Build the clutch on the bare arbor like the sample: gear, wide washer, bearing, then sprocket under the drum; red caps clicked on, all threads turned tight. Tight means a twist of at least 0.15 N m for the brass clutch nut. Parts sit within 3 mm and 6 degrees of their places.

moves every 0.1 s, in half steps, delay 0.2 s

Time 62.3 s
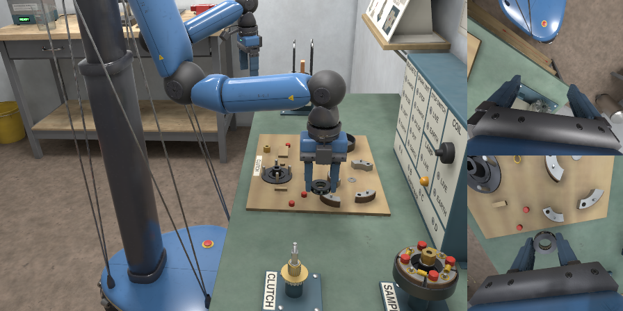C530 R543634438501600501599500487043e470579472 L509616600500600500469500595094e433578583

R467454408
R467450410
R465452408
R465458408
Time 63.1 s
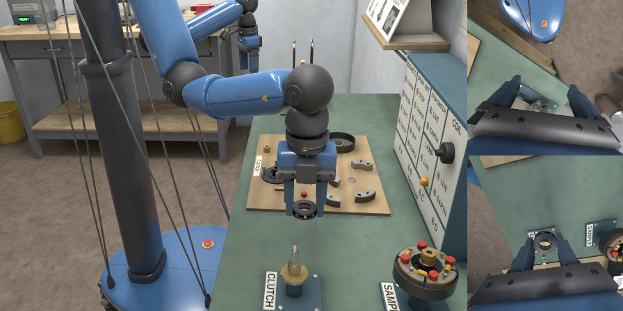C530 R527618396500600501599500486043e473575455 L509616600500600500469500595094e433578583

R482504454
R489504471
R494500487
hold
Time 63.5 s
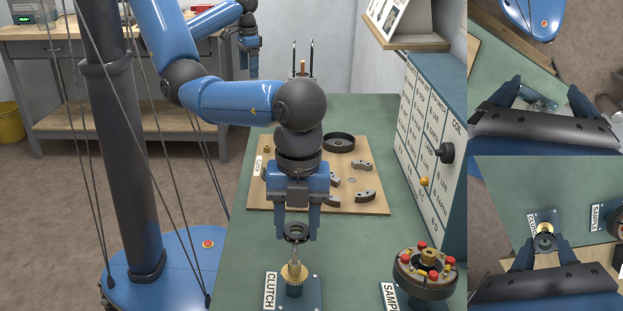C530 R522618383500600500599500486043e474571446 L509616599500600500469500595094e433578583

hold
hold
hold
hold
R500510500
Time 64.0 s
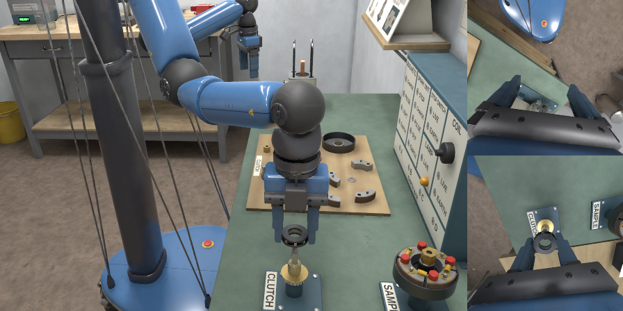C530 R522618382500600500599500486043e474570445 L509616600500600500469500595094e433578583

R500524500
R500540500
R500550500
R500542500
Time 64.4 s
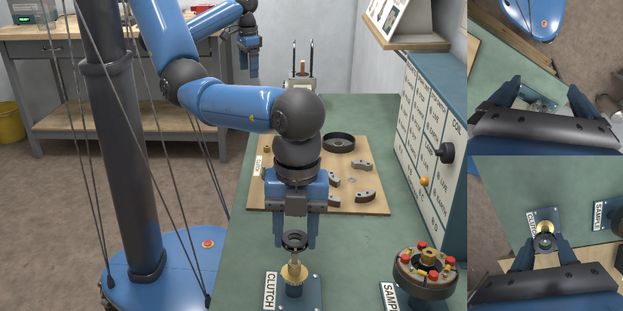C530 R522622382500600500599500486043e474571445 L509616600500600500469500595094e433578583

R500530500
R500520500
R500514502
R500518502
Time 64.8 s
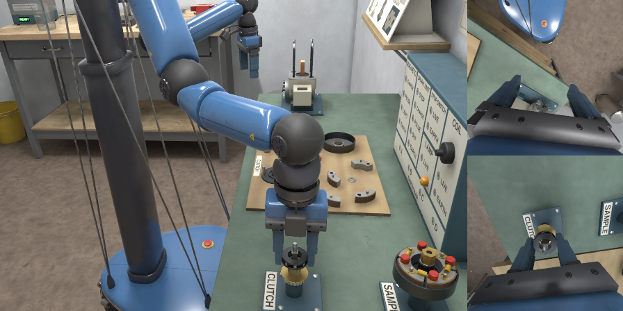C530 R522631382500600500599500486043e474571446 L509616600500600500469500595094e433578583

R500526500
R500526500
R498530500
R498530500
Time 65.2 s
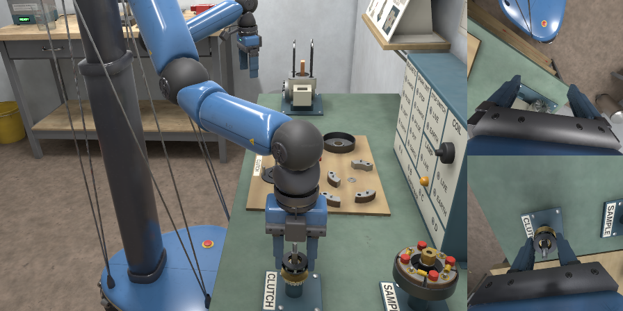C530 R522633382500600499599499486043e474570445 L509616600500600500469500595094e433578583

R498528500502500502500
hold
R498518502
hold
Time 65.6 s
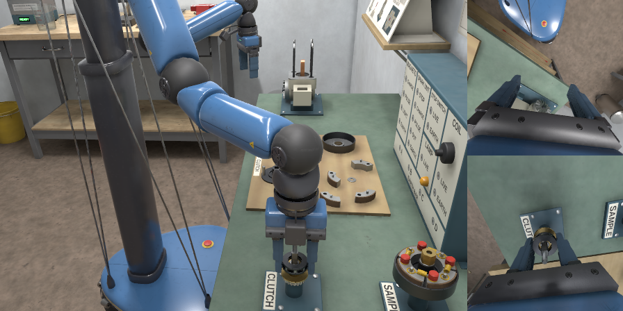C530 R522635382500600500599500487044e474570445 L509617600500600500469500595094e433578583

R498522502
R498528502
R498532502
R498532502
R498528502
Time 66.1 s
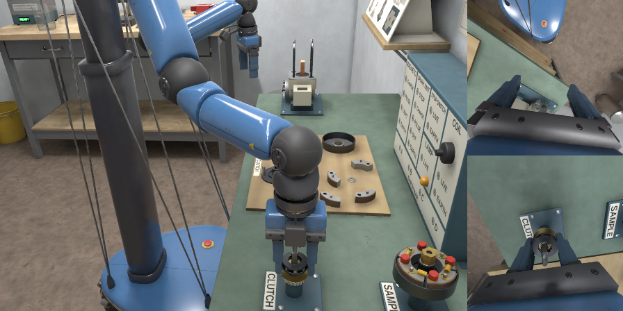C530 R522636381501600499599499487044e474570445 L509616600500600500469500595094e433578583

hold
hold
R498530502
R498534502
R498534502
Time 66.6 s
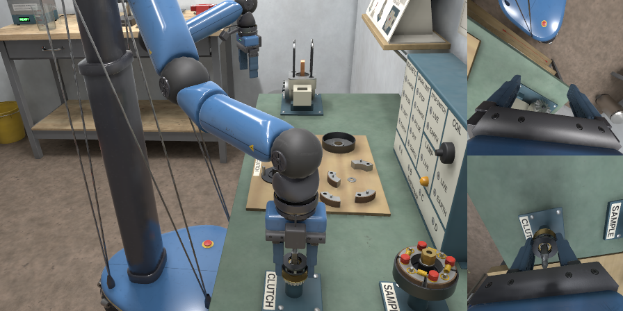C530 R522637381501600499599499487043e474570445 L509616600500600500469500595094e433578583

R498536502
hold
hold
hold
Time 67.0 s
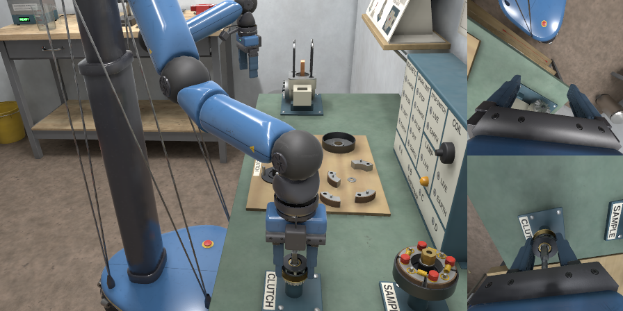C530 R522638381500600499599500487043e475570444 L508616600501600500469500595094e433578583

R498526502
R498516502
R498506502
R498500502502500502510
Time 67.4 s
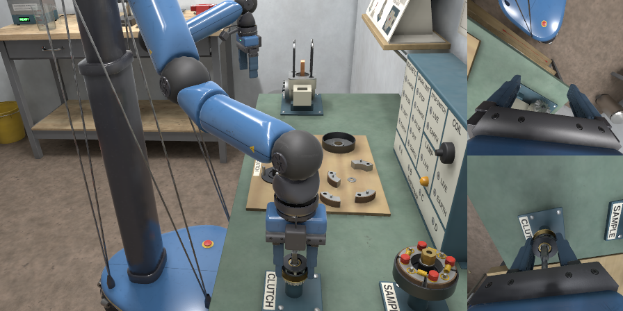C530 R522638381500600499599500487043e475570445 L509617600500600500469500595094e433578583

R498498502502500500507
hold
R498498502500500500500
hold
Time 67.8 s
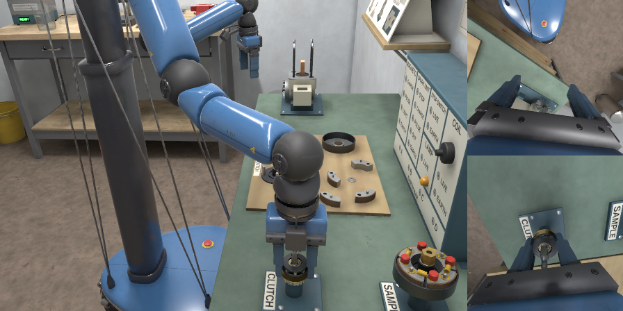C530 R522638382500600500599500487043e474571445 L509616599500600500469500595094e433578583

hold
hold
R500494500
R500488500
R500488500
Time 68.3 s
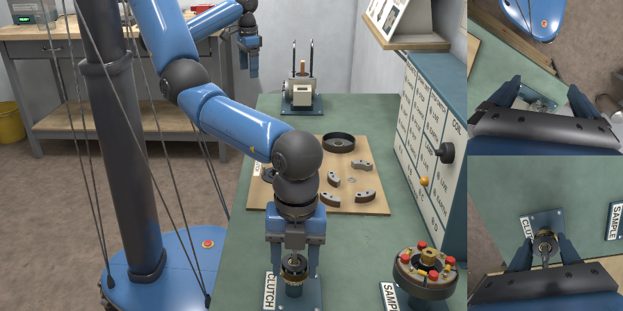C530 R522637382500600500599500487050e474571445 L509616600500600500469500595094e433578583

R500488500
hold
hold
hold
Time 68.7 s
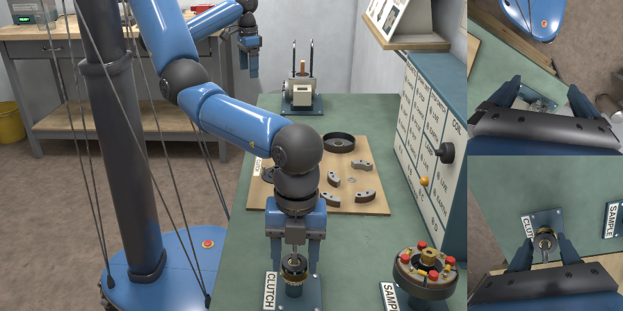C530 R522635382500600500599500487050e474571446 L509616600500600500469500595094e433578583

R500500500500500500483
hold
hold
hold
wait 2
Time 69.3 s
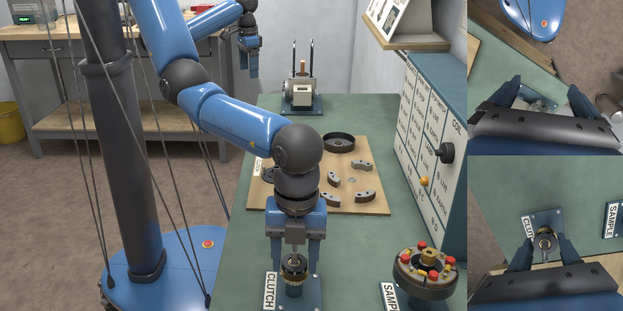C530 R522635382500600500599500487048e474571446 L509616600500600500469500595094e433578583

hold
R500498500
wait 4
R500498500
hold
R500496500
hold
hold
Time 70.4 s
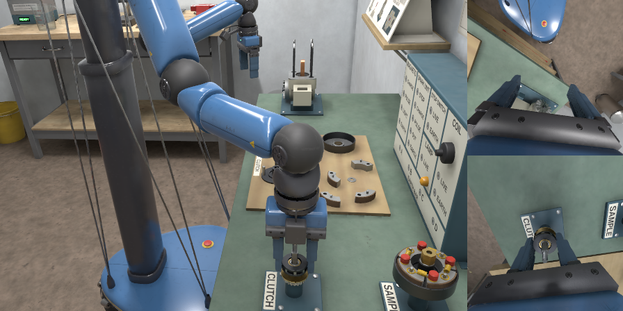C530 R522634382500600500599500487043e474571446 L509616600500600500469500595094e433578583

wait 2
R498500500500498500500
R498502500500492500500
R498504500500488500500
R500506500500484500500
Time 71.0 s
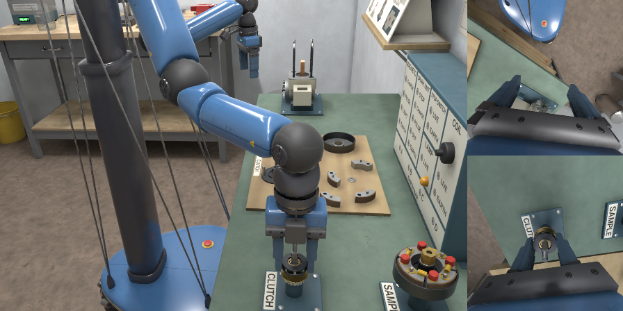C530 R522634382500600500599500488043e474571446 L509616600500600500469500595094e433578583

R500508500500482500500
R498510500500484500500
R498514500500484500500
R498518500500482502500
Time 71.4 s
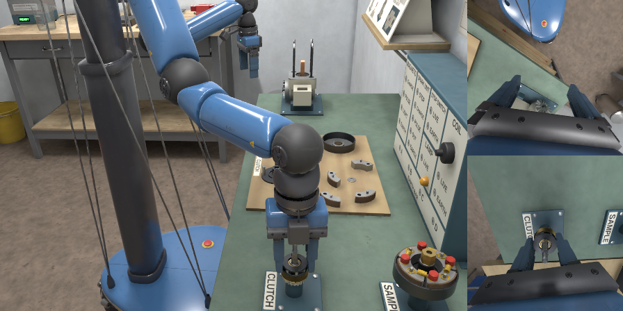C530 R522635382500600500600500500043e474570445 L509616600500600500469500595094e433578583

R498520500500484502500
R498520500
hold
hold
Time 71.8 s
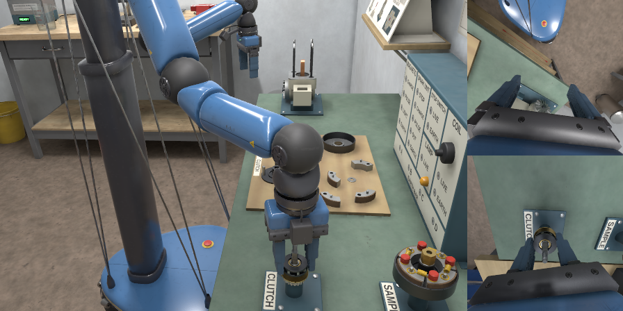C530 R522635382500600499599500511043e474570445 L509616600500600500469500595094e433578583

R496516503
R496512503
R495512505
hold
R495514505
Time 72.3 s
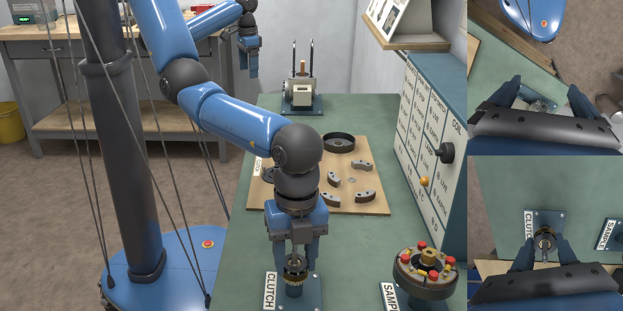C530 R522635382500600499599500511043e474571445 L509616600500600500469500595094e433578583

R496516503
R498518502
hold
R498520502
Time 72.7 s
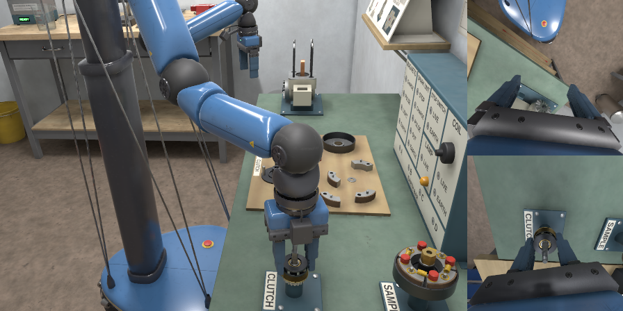C530 R522635382500600499599500511043e474571445 L509616600500600500469500595094e433578583

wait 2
R498512502
R498504502
R496504503
hold
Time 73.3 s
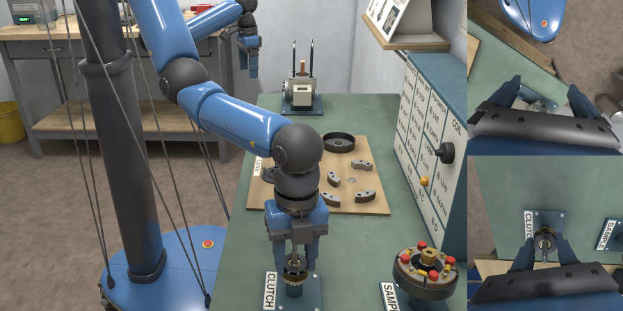C530 R522635382500600499599500511043e474571445 L509616600500600500469500595094e433578583

R497504505
R495504505
hold
hold
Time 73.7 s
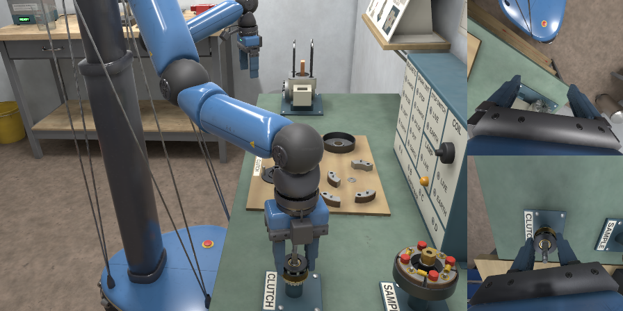C530 R522635382500600499599500511043e474571446 L509616600500600500469500595094e433578583

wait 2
R495506505
hold
R495506507
R493506507
R493506509
hold
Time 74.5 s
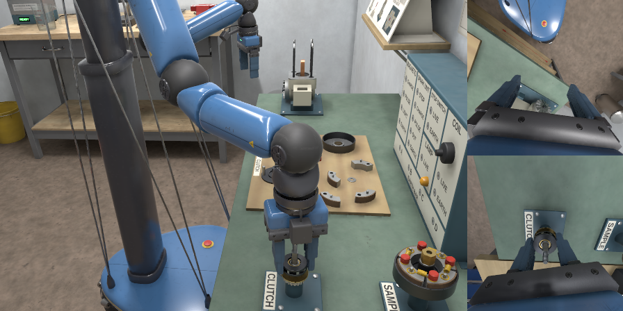C530 R522635382500600499599500511043e474571446 L509616600500600500469500595094e433578583

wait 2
R497502505
R500498500502500502510
R502498500502500500508
hold
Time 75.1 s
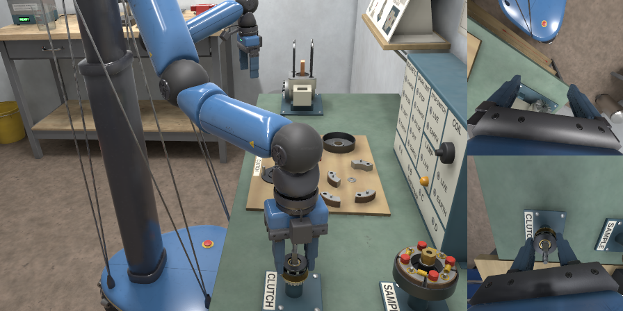C530 R522635382500600499599500511043e474571446 L509616599500600500469500595094e433578583

hold
R500498500
R500490500
R500482500
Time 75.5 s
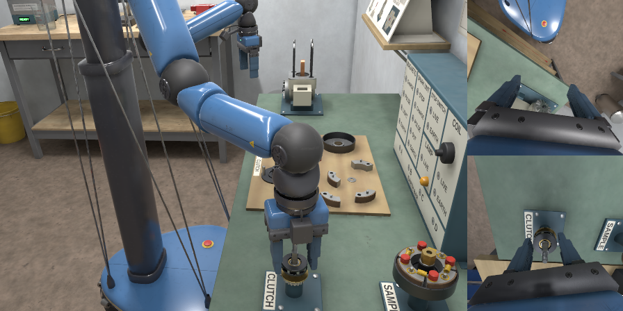C530 R522634382500600500599500511051e474571446 L509616600500600500469500595094e433578583

R500480500
R498482500
R500488500
R500496500
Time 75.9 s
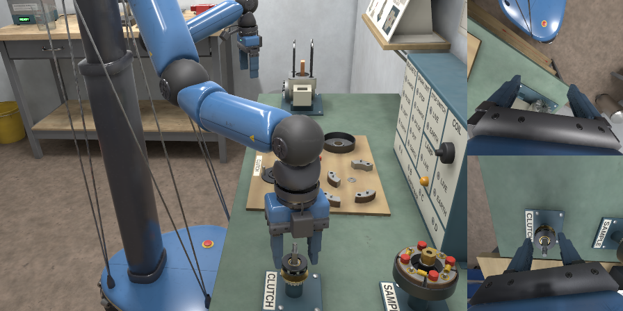C530 R522631382500600500599500511051e474571446 L509616600500600500469500595094e433578583

hold
R500500500500500500477
hold
hold
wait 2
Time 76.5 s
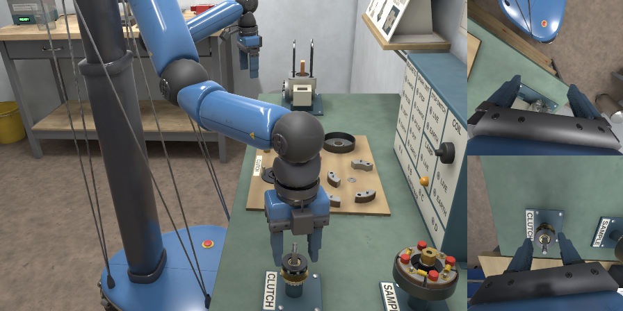C530 R522630382500600500599500511051e474571446 L509616600500600500469500595094e433578583

hold
hold
R500506500
R500512500
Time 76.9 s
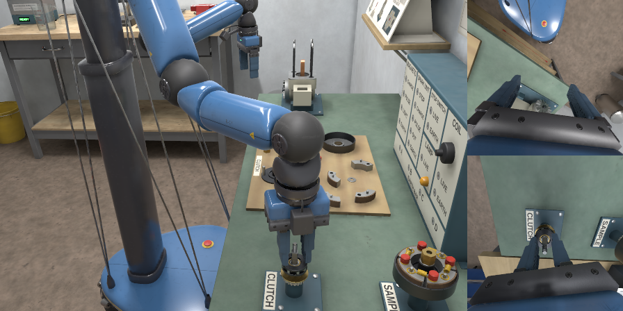C530 R522630382500600500599500511028e474571446 L509616600500600500469500595094e433578583

R500516500
R500518500
R500524500
R500532500
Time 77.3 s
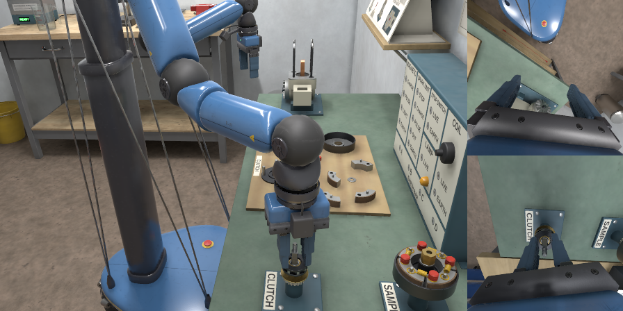C530 R522631382500600500599500511028e474571446 L509616600500600500469500595094e433578583

R498538500
R498540500
R498536500
hold
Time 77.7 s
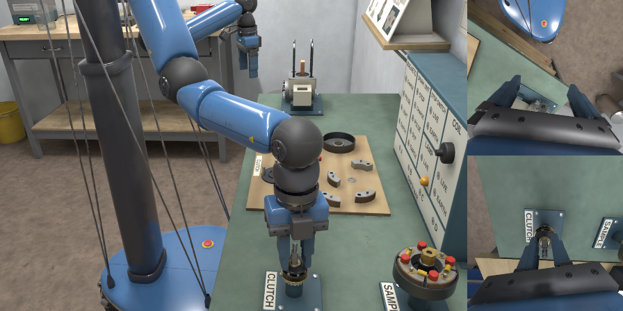C530 R522633382501600499599499511028e474570445 L508617600500600500469500595094e433578583

hold
R500530502
R500534502
hold
R498534500
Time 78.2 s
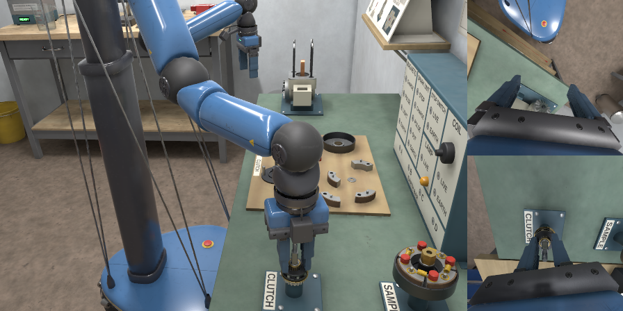C530 R522634382500600499599500511028e474570445 L508617600500600500469500595094e433578583

hold
hold
R500522502
R500512502
R500506502
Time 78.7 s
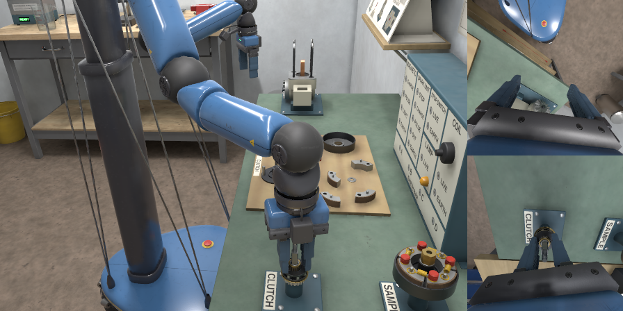C530 R522634382500600499599500511028e475570445 L508617600500600500469500595094e433578583

R500502500
R500500500
hold
R500498500
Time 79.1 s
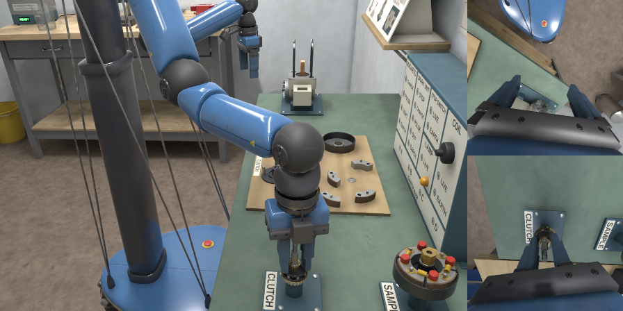C530 R522634382500600500599500511028e474571445 L509616600500600500469500595094e433578583

R498494500
R498482500
R500468500
R500444502
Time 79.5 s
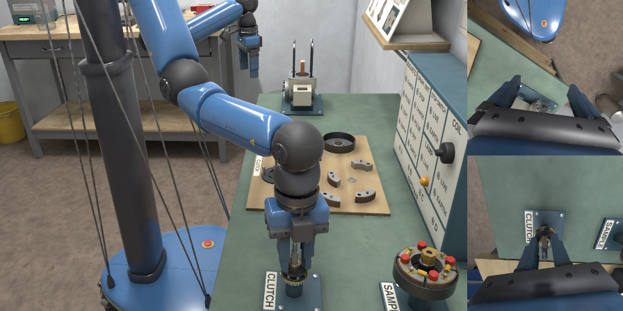C530 R522633382500600500599500511028e474571446 L509616600500600500469500595094e433578583

R503428506
R509438533
R519462564500498502487
R524492587
